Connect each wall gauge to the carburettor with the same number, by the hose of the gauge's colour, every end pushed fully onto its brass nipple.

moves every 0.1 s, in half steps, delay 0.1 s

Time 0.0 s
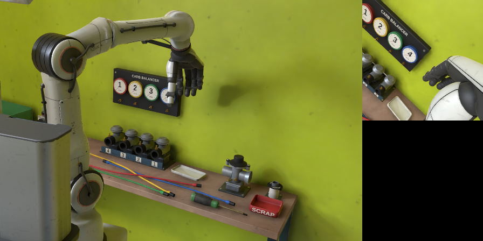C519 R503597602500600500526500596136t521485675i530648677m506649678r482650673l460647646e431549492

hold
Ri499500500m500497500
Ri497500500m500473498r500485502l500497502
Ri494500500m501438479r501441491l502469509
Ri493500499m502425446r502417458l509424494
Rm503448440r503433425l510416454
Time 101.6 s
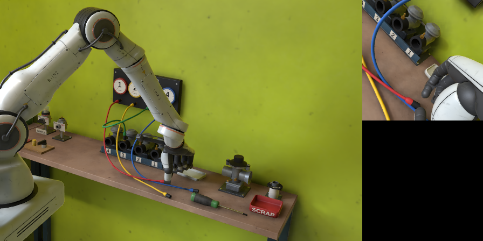C519 R502677598500600501518499598010t525543654i525590657m509561606r486557594l470556585e446535527

R474510504499498494500t500505501i500494500
R476514503
R489514502501500497500t500504500i501494500
R497510499i501494500
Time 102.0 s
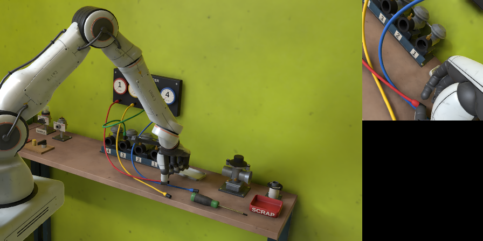C519 R499680599503600501517499599003t525548655i525584657m509561606r486557594l470556585e445535528

R499502498t500503499i501494499
Rt500503499i500494499
Rt500499499i500499499
Rt500503498i500496497m500500498r500501498l500500499
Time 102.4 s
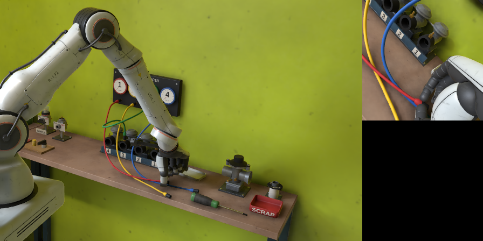C519 R499681599503600501517498599000t525550655i526579657m509561606r486557594l470556585e445535529

Rt501507496i502493495m500499495r500500496l501500496
Rt501510496i502491496r500500496
Rm500500495r500500496l501501496
Rt501510497i501491496m500500495r500500496l501501496
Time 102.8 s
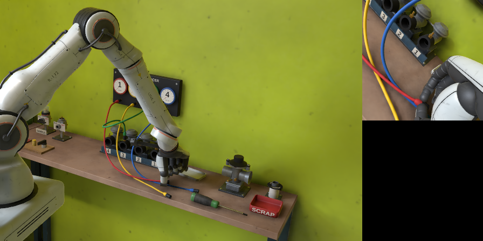C519 R499681599503600501517498599000t525551654i527578656m509561601r486557590l470556581e445535529

Rt501510496i501490495m500500495r500500496
Rm500500496r500501496l500501497
Rm500500496r500501496l500501497
Rm500500496r499501496l500501497
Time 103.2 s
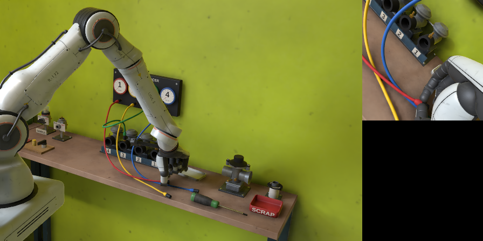C519 R499681599503600501517498599000t524552654i526578657m509561595r486557585l470557576e445535529

R497494499t503517492i504483490m500501497r499501497
R497486499t504523488i505477486m500502498r499502498l500501498
R499474498t504524487i505477485
R498466497501502502500i505476484m500502498r500502498l500501499
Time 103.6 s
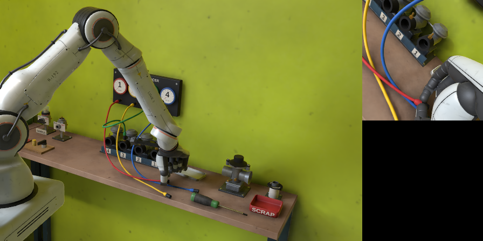C519 R499679599504600501517498599000t524552654i526577657m509562591r486559581l469559573e444533528

R497462495507506508500r500502498
R497462490512510512500t504525487
R496466486518514515500
R495470484523518519500
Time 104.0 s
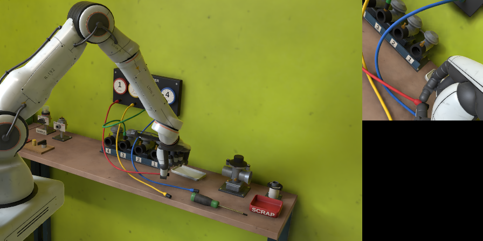C519 R498671598498600507523493597000t525552654i527577657m509564589r486561580l469559573e442530523

R493474485524520520500
R494474487524520520500
R493476488526520519500
R493478488526520519500
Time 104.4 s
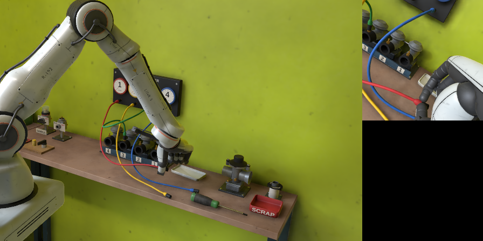C519 R497666597487596524536482591000t525552655i527577657m509564589r486561580l469559573e443529519

R489480490526520519500
R489480493526520519500
R488482496526520519500
R489484497526520519500
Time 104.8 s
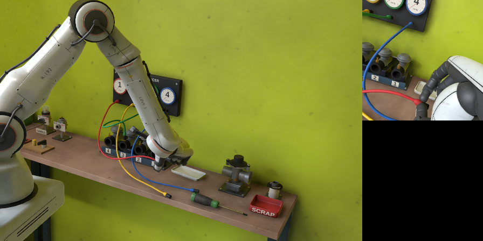C519 R495660596479586546555471578000t525552655i527577657m509564589r486561580l469559573e445529515

R488484500526522519500
R489484505525522518500
R488486507526522517500
R490488511528520518500
